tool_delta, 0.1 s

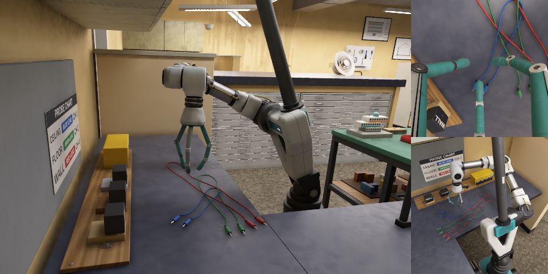R -38 356 906, -3 100 -8, 79 -3 -61, 44, tips 0 -27 200, 25 15 200, -25 15 200. Base. Camera 1223, 1 26 96, 100 -3 0

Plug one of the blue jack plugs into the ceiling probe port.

R456525535498497486488t500506500i495497500m505497500 B500500500
